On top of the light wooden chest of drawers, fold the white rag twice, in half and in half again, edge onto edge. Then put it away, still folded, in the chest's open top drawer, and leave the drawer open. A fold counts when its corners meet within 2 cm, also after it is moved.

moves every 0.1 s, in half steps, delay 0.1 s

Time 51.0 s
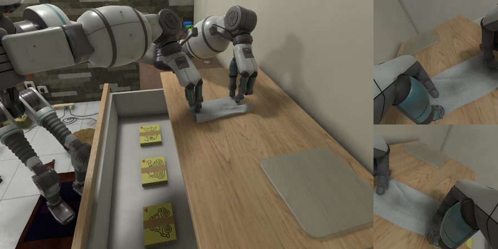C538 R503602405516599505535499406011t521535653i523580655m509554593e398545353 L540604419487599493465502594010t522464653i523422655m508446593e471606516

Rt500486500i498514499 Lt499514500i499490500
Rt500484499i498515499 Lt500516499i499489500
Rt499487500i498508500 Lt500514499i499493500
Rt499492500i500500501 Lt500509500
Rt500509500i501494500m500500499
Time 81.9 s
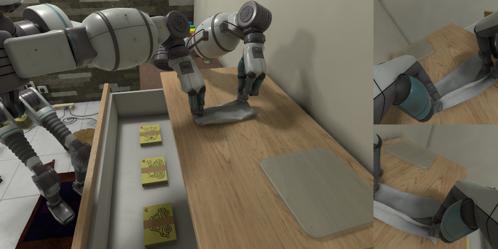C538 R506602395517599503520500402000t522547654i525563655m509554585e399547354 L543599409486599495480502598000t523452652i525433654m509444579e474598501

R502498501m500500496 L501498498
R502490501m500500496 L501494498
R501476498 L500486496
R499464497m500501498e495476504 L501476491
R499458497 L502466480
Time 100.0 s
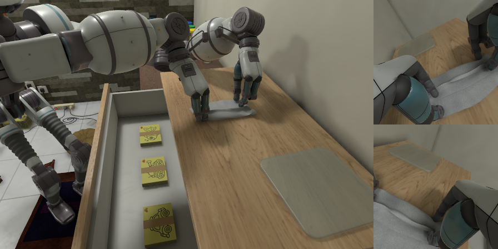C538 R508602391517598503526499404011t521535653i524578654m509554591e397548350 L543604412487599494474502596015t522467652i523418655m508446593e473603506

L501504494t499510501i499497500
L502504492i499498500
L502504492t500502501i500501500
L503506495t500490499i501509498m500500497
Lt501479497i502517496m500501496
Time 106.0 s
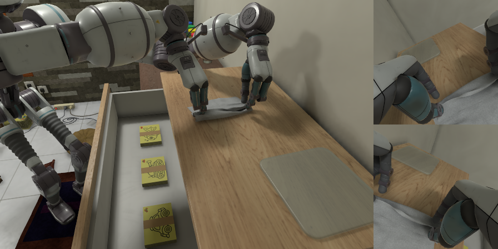C538 R507598393518598503526498404003t522541654i524575655m508554592e397545352 L546599402487599493474503596003t521459653i524425655m509446593e474597496

R502520501492500498500 L498518503
R503518499494500499500 L500518504498500499500
R500514496 L498516503
R500508496 L499514502
R499504497
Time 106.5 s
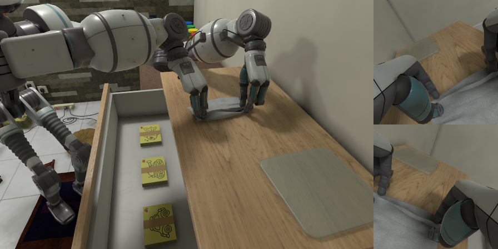C538 R508602393519598498526493404003t522541654i524575655m508554592e398546352 L545603403487599492474504596003t521459653i524425655m509446593e474601499

R501506498
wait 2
R502504497t499503500i500497500 L501504498t500499500i500503500
R501504494t499506500i500494500 L502504497t500495500i501506500
R502504492i501494500 Li501507500
R502504492t500506500i501493500 L501504494t500495500i501507500
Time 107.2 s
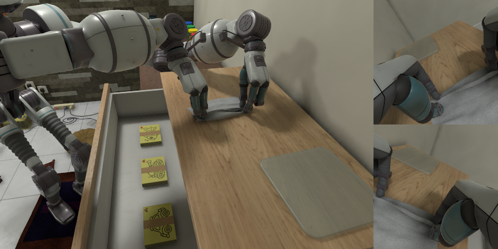C538 R508602392519598498526493404000t521545654i524571656m508554592e398546352 L546603403487599492474504596000t522456653i524429656m509446593e474601498

R504504493t500506499i501493499 Lt500496500i501507499
R504504493t500506500i501493499 Lt500496500i501507498
Rt500502499i500497499 L502504497t500495499i501506498
Rt502517494i503483494m500500498 Lt500493498i501508498m500500499
Rt503532487i505470486m500499496 L501504498t502479492i503522492m500500497
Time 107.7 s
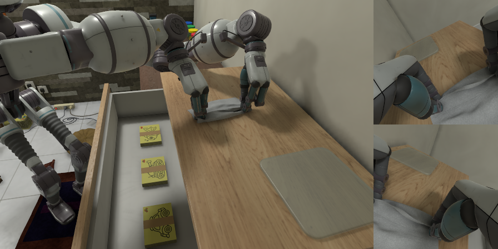C538 R508602391519598498526493404000t521547654i525565655m508554592e398547351 L546603402487599492474504596000t522453654i525433656m509446593e474600498

Rt505542481i508462480 Lt504466485i506535483m500501496
Ri507463480m500500496 Lt505461482i508539480m500500496
Ri506466481m500500496 Lm500500496
Rt508542481i507465480m500500496 Lt505460482m500500496
Rm500500496 Li508538480m500500496
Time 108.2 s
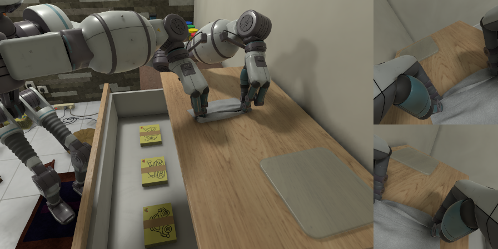C538 R508602391519598498526493404000t518548654i526561654m508554586e398547351 L546603402487599492474504596000t522453654i525435655m509446587e474601498

Rm501500496 Lm500500496
R500500500m501500496 L500498500m500500496
R500494500m500501497 L502492501m500500496
R499484502m500501498 L501482503m500499497
R497474505m500502498e497480505 L498476503
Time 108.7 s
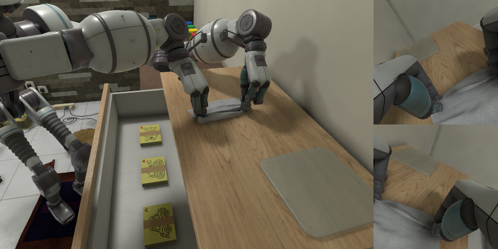C538 R508601391519598498526493404000t518549654i526561654m509554580e397546351 L546602402487599492474504596000t522453654i525435655m509446581e474600498

R497476505 L498478503m500498498
R498484503 L498484503
R502496501
R503500499 L503500499
hold
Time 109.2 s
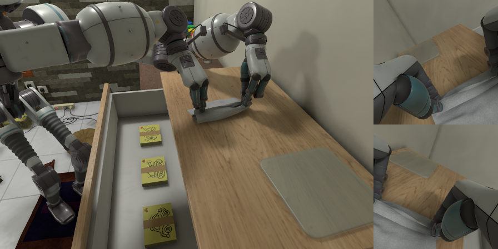C538 R508597392519598498526493404000t518549654i526561654m509556578e397543352 L545598403487599492474504596000t522453654i525435655m509444578e474598498

hold
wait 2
L500500500
hold
hold
R500498500 L500498500
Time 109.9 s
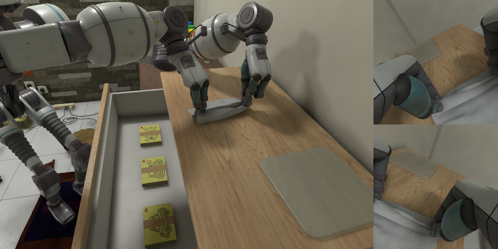C538 R508597392519598498526493404000t518549654i526561654m509556578e397543352 L546598403487599492474504596000t522453654i525435655m509444578e474598498

R500492500 L500492500
R500482500 L501484498502500501500
R500468500502500501500 L499468497
R500456500 L499456495502500501500
R498450499504500500500e493476503 L498450496503500502500
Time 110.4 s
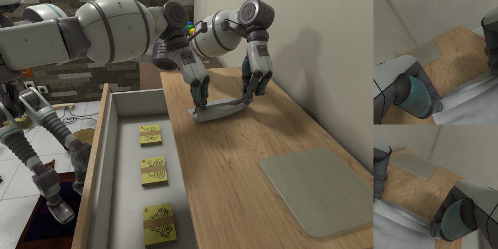C538 R508593392518598499526494404000t518549654i526561654m509556578e397542353 L546594403487599493474503596000t522453654i525435655m509444578e475595496

R500452500e494474506 L499454497504500500500
R500464500502500501500 L501464498
R501478503502500501500 L501476498
R500490500 L501490498502500501500
R501498498 L501498498
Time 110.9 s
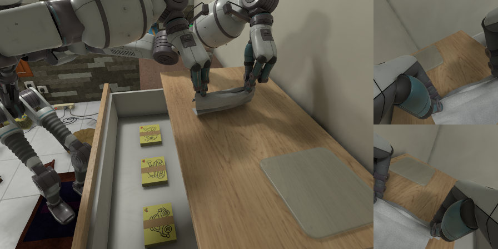C538 R508582392518598501526497404000t518549654i526561654m509556578e396537354 L546583402486599495474501596000t522453654i525435655m509444578e475587491

hold
hold
hold
hold
hold
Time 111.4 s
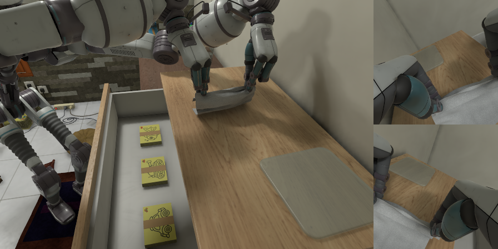C538 R508582392518598501526497404000t518549654i526561654m509556578e396537354 L546583402486599496474501596000t522453654i525435655m509444578e475586491

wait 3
R500492496 L500496496
R502484489 L502492489
R505470480 L502488480
R506462474 L505484473
R509456466 L507480465
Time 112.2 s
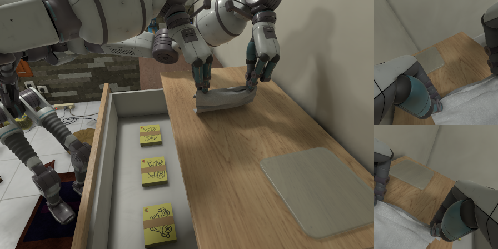C538 R509577389518598501526497404000t518549654i526561654m509556578e395536354 L546581399486599496474501596000t522453654i525435655m509444578e475584489

R510456459e489478498 L507478457
R511462451 L511480451
R512468444 L512478444
R514478441 L514480441
R515482444 L513482443
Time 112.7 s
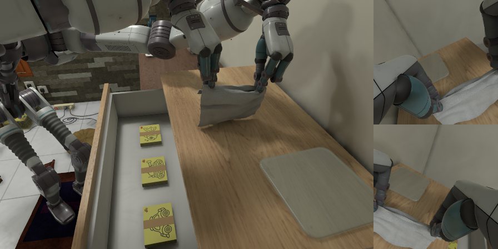C538 R512567376517598502527497404000t518549654i526561654m509556578e393532352 L549576386485599496474500597000t522453654i525435655m509444578e474574475

R511488458 L511486458
R506490474 L506490474
R503494490 L504496489
hold
R502502501 L502500501t506461482
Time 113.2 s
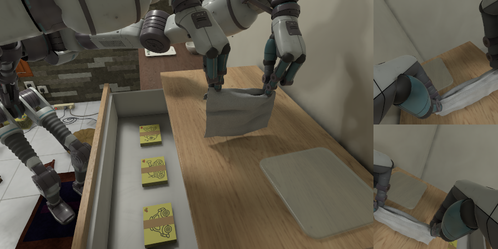C538 R514564368518598502526497404000t518549654i526561654m509556578e392532351 L551573378486599496474500596000t520452654i525435655m509444578e470562463

hold
hold
L500498500
hold
L500500500
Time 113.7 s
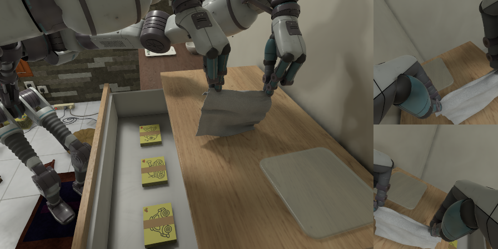C538 R515565368518598502526497404000t518549654i526561654m509556578e392532351 L551573378486599496474500596000t520452654i525435655m509444578e470563463

hold
R500500500
hold
hold
hold
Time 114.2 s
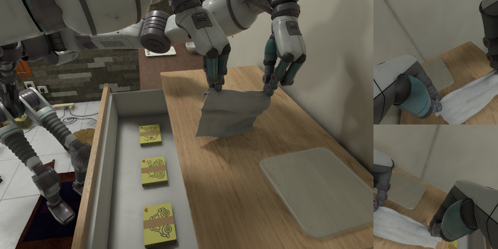C538 R515565368518598502526497404000t518549654i526561654m509556578e392532351 L551573378486599496474500596000t520452654i525435655m509444578e470563463

hold
hold
hold
hold
hold
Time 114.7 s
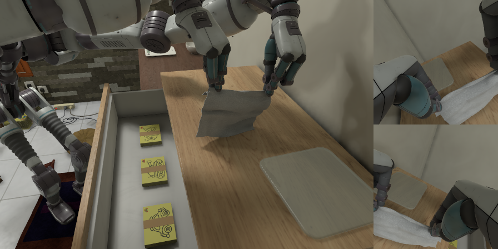C538 R515565368518598502526497404000t518549654i526561654m509556578e392532351 L551573378486599496474500596000t520452654i525435655m509444578e470563463

hold
hold
hold
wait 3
R498498503 L500494504
R497496510 L498488511
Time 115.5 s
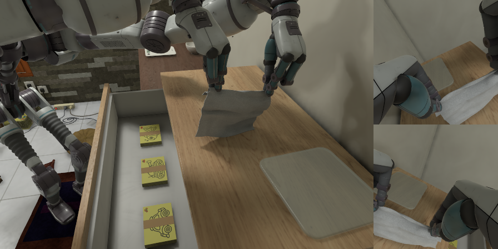C538 R514565368518598502526497404000t518549654i526561654m509556578e392532351 L551573378486599496474500596000t520452654i525435655m509444578e470563464

R494494518e499488506 L496478519
R493494528 L494472526
R488494539 L490470541
R485496552 L487474553
R484498562 L485484564e518530564
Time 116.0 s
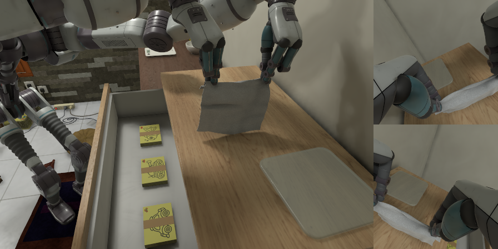C538 R512563377518598501526497404000t518549654i526561654m509556578e392530353 L549566387487599496474501596000t520452654i525435655m509444578e473565472

R483500571 L484492570e516534575
R483500576 L483498576e514538574
R480502577 L481502579
R480504577e513492529 L481504579
R481504575e512490530 L481504575
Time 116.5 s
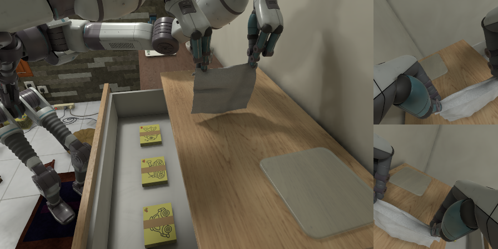C538 R506564397518598501526496404000t518549654i526561654m509556578e395528359 L544565407487599495473501596000t520452654i525435655m509444578e476576492

R484502565e510488529 L483504567
R486500555e509494524 L486502555
R490500536 L491502539
R494502522 L496502523
R497502510 L499502509
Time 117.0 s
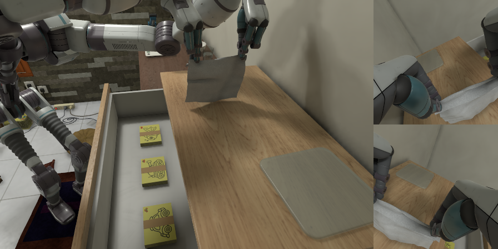C538 R503564409518598501526496404000t518549654i526561654m509556578e397526364 L540565420486599495474501596000t520452654i525435655m509444578e476580502

L499500502
R500500500
hold
hold
L500502500
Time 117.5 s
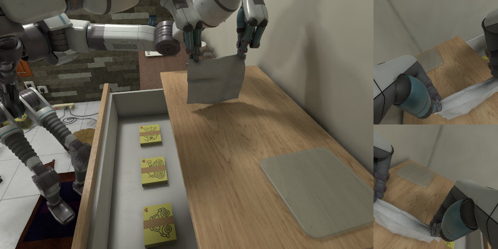C538 R503564410518598501527497404000t518549654i526561654m509556578e397527365 L540565420486599496474501596000t520452654i525435655m509444578e476581503

hold
R499500497 L500502500
hold
hold
hold
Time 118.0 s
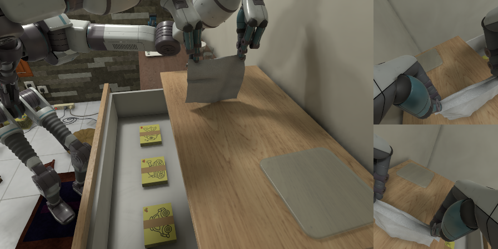C538 R503564410518598502526497404000t518549654i526561654m509556578e397527365 L540566420486599496474500596000t520452654i525435655m509444578e476581504

hold
hold
hold
hold
hold
